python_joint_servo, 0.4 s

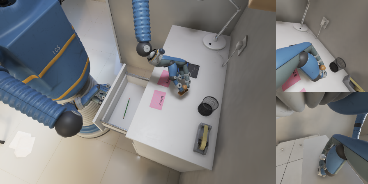R joints 70 6 15 116 -57 101 -90, 391 9 73, 82 30 -49, 0 85 53, 12, tips 30 47 176, 32 99 179, 11 72 102, -19 69 90. L joints 113 17 37 100 38 50 22, 854 118 306, 60 -53 -59, -49 -83 25, 12, tips 26 -46 198, 29 -97 200, 11 -70 106, -18 -66 94. Torso joints 260. Camera 812 -386 1057, -23 44 -87, 93 37 -6
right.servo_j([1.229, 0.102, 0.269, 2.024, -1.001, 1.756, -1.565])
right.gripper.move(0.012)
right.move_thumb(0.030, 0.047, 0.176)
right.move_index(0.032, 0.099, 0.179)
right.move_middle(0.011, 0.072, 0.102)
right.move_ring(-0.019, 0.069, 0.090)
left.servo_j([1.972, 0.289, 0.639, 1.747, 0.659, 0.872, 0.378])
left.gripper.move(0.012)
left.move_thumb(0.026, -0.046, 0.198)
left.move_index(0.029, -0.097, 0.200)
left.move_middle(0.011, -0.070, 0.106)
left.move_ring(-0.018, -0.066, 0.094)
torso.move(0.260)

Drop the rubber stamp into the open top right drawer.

right.servo_j([1.230, 0.101, 0.264, 2.037, -1.005, 1.755, -1.571])
right.gripper.move(0.000)
right.move_thumb(0.031, 0.066, 0.169)
right.move_index(0.035, 0.081, 0.169)
right.move_middle(0.011, 0.072, 0.101)
left.servo_j([1.978, 0.292, 0.640, 1.768, 0.661, 0.884, 0.381])
left.gripper.move(0.000)
left.move_thumb(0.027, -0.055, 0.196)
left.move_index(0.030, -0.088, 0.197)
left.move_middle(0.011, -0.072, 0.101)
left.move_ring(-0.018, -0.068, 0.091)
